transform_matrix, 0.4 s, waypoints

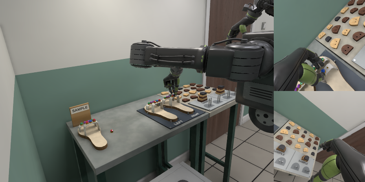R 395 -272 350, 0 0 -100, 100 0 0, 96, tips 15 -12 123, 21 106 124, 4 106 125, -13 107 122, -28 104 102. L 513 82 93, -3 -4 -100, -99 16 2, 15, tips 14 -32 124, 24 -63 126, 6 -62 124, -10 -42 61, -22 -41 55. Camera -267 688 424, 86 -40 -30, -44 -90 -7
right matrix: 0.000 1.000 0.000 0.395 1.000 0.000 0.002 -0.272 0.002 0.000 -1.000 0.350; gripper: 0.096; thumb: 0.015 -0.012 0.123; index: 0.021 0.106 0.124; middle: 0.004 0.106 0.125; ring: -0.013 0.107 0.122; little: -0.028 0.104 0.102
left matrix: -0.164 -0.986 -0.028 0.513 -0.985 0.165 -0.040 0.082 0.044 0.021 -0.999 0.093; gripper: 0.015; thumb: 0.014 -0.032 0.124; index: 0.024 -0.063 0.126; middle: 0.006 -0.062 0.124; ring: -0.010 -0.042 0.061; little: -0.022 -0.041 0.055

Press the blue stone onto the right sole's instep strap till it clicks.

right matrix: 0.000 1.000 -0.001 0.395 1.000 0.000 -0.001 -0.272 -0.001 -0.001 -1.000 0.350
left matrix: -0.165 -0.986 -0.020 0.529 -0.983 0.166 -0.081 0.080 0.084 0.006 -0.996 0.095; index: 0.024 -0.062 0.126; middle: 0.007 -0.062 0.126; ring: -0.010 -0.042 0.064; little: -0.022 -0.041 0.056
